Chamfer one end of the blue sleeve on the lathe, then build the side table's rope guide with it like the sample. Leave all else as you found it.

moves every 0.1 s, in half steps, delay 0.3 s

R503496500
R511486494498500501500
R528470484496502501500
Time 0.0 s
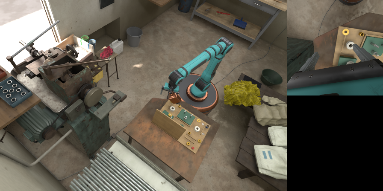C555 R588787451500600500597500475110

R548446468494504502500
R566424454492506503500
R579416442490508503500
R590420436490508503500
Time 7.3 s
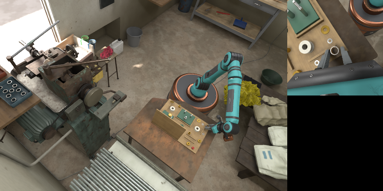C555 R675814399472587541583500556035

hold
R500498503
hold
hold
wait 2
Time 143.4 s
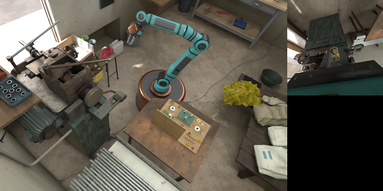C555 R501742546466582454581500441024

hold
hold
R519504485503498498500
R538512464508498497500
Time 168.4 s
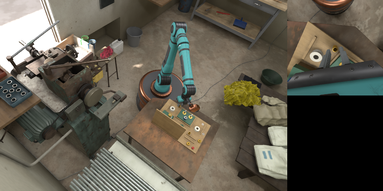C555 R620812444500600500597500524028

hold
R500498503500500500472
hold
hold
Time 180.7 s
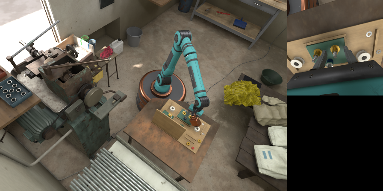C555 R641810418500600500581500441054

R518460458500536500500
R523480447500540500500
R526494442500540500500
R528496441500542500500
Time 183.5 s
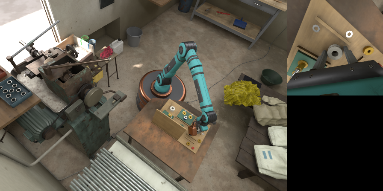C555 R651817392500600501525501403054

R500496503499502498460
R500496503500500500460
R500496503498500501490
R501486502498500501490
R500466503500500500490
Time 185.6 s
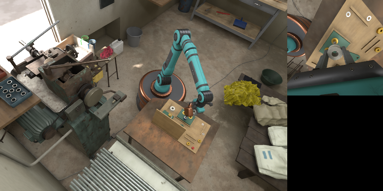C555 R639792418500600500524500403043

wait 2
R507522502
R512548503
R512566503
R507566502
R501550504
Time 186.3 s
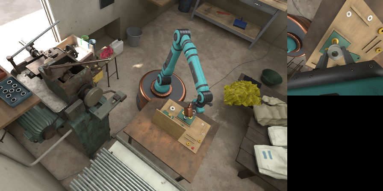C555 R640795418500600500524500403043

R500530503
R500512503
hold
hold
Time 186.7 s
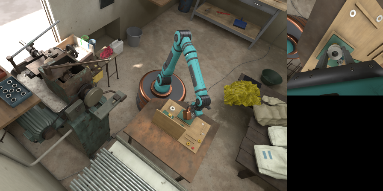C555 R641806418500600501524501403043

R500508503
R500516503
R500518503
hold
hold
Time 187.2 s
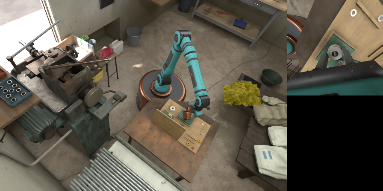C555 R641807418500600500524500403043

hold
hold
hold
hold
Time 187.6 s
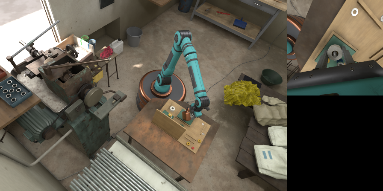C555 R641810418500600501524501403043

hold
hold
R500496503
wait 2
R500504503
R500512503
R500512503
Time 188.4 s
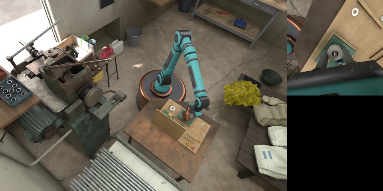C555 R641809418500600500524500403042

hold
hold
R500504503
R500498503
R501494502501500494500
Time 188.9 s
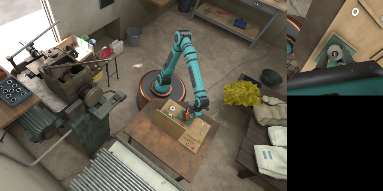C555 R641810418500600500524500403042

R501492502501500489500
R500492503502500486500
R500492503503500485500
hold
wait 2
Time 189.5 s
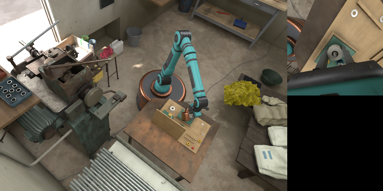C555 R641809418506600501524500403042

hold
hold
hold
R500500503
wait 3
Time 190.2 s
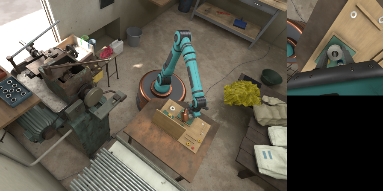C555 R641809418510599502525500403042

R500500503502500496500
R500504503504500492500
hold
R500502503501500494500
hold
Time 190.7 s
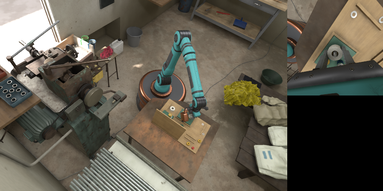C555 R641810418511599503525500403042

hold
hold
R500504503
R500510503
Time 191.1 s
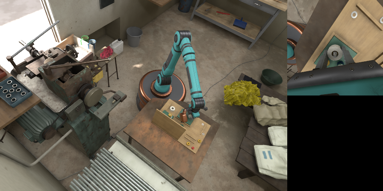C555 R641810418514599504525500403042

hold
hold
hold
hold
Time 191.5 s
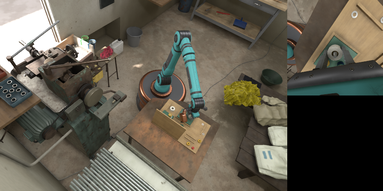C555 R641811418514599504525500403042

R500498503500500500512
hold
hold
hold
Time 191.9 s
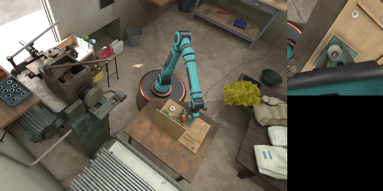C555 R641812418514599504525500403043

R500484503500502500500
R500462503
R489438509500508503500
R469424516499512506500
R440434531499518508500
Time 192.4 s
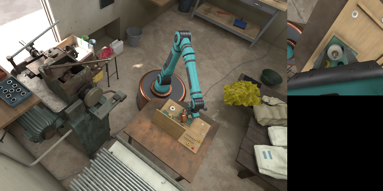C555 R641810418514599504524501403054

R412458543497522510500
R390482554499526511500
R381494559499528511500
R380504560500528513500
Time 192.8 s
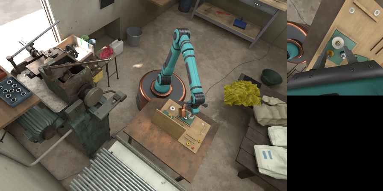C555 R634800421511599503516501401054

R383514558498528514500
R405530548499522511500
R440546531499516508500
R474548515
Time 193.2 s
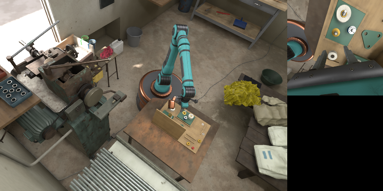C555 R614799431505600500499500400054

hold
hold
R500500503
hold
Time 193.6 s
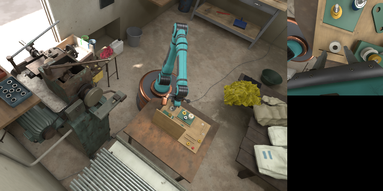C555 R604807436501600500490500401054

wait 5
R500516503
R498536501
R498548501
R500546500
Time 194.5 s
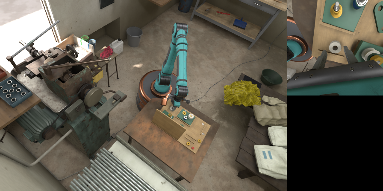C555 R603807436500600500490500401054

R501530502
hold
R500500503
hold
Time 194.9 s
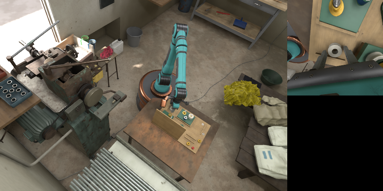C555 R603815436500600500490500401054

hold
R500496503500500500460
R500496503500500500460
R500498503500500500460
R501498502500500500490
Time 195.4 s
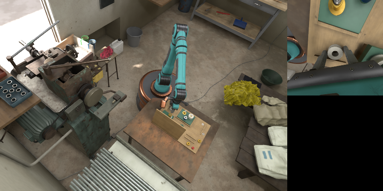C555 R603817436500600500490500401054

R501484502500500500490
R500460500500500500490
R498426501
R500396503
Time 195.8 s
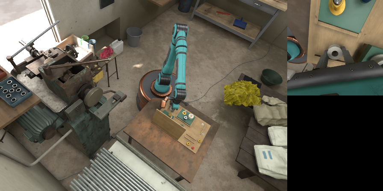C555 R603817436500600500490500401042

R518384497
R545392486
R578420473500500500500
R605456462
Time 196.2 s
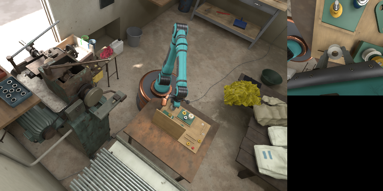C555 R603806436500600500490500401042

R608486463
R590508469
R557514482
R527510492
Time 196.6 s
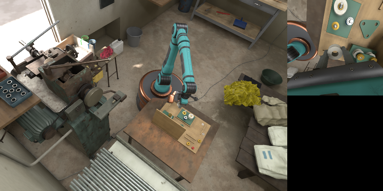C555 R615790432499600500490500401042

hold
R501498502
hold
hold
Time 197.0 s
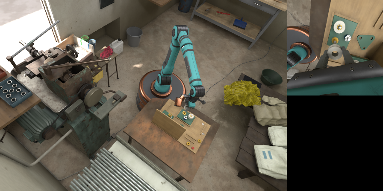C555 R627792427500600500490500401042

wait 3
R506522501
R509548498
R507568500
R503566500
R501550504
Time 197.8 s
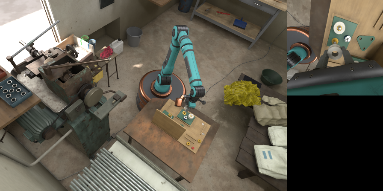C555 R627793427500600500490500401042

R500532503
R500514503
hold
hold
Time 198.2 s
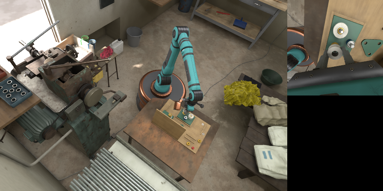C555 R628805427500600500490500401042

hold
R500508503
R500516503
R500516503
hold
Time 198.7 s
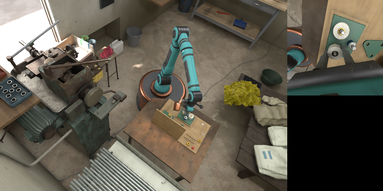C555 R628807427500600500490500401042

hold
hold
R500504503
R500512503
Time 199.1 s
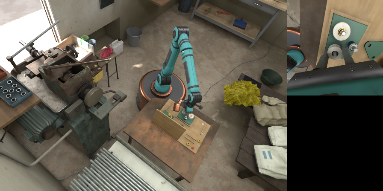C555 R628810427500600500490500401042

hold
hold
hold
hold
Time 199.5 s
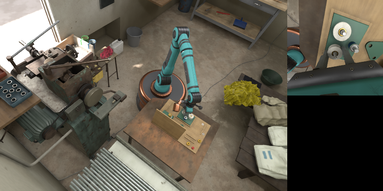C555 R628811427500600500490500401042

R500498503500500500510
R500498503500500500508
hold
hold
R500486500500502500500
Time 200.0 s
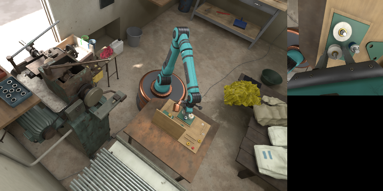C555 R628812427500600500490500401051

R500464500500506500500
R498442494500512500500
R491428482498522501500
R484438459498530501500
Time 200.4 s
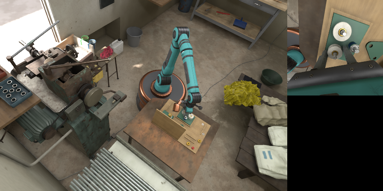C555 R628811427500600500489500401050

R476462436500538500500
R472486421500542500500
R468498413500544500500
R467498414500544500500
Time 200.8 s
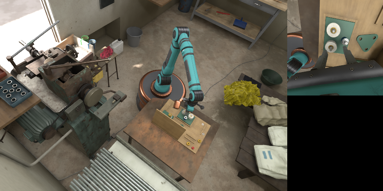C555 R627800422499600499475499403050

R467498414500544500500
R469510418500542500500
R473532425500540500500
R480550445498532501500
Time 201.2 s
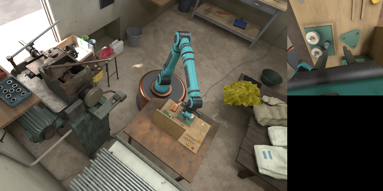C555 R621799406500600500450500414050

R488560471498520501500
R495548491497510500500
R498526501
hold
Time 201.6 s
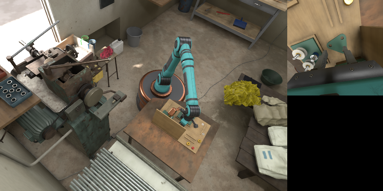C555 R616806394499600500431500427050

R500498503500500500500
hold
hold
hold
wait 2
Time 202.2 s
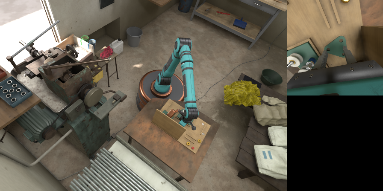C555 R616811393500600500429500429050

R500498503500500500540
hold
hold
hold
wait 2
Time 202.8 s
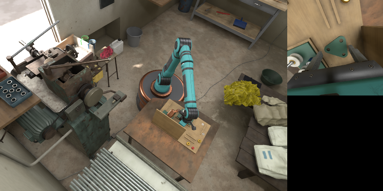C555 R616811393500600500429500429090

R498504501
R498514501
R498524501
R501528502
R500524503
hold
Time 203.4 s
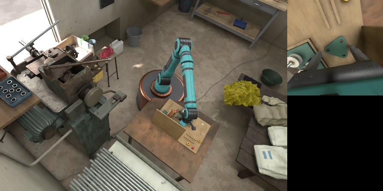C555 R616813393500600500429500429090

R500502503
hold
hold
hold
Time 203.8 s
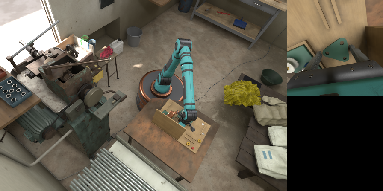C555 R616817393500600500429500429090

R500498503500500500460
R500498503500500500460
R500498503500500500460
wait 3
R498498501498500501490
R498498501498500501490
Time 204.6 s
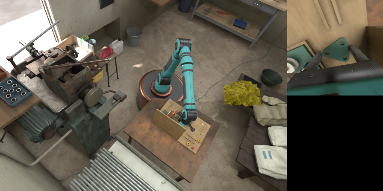C555 R616817393500600500429500429080

R498494501500500500490
R500474500
R501448502
R502412506
R504392512498494501500
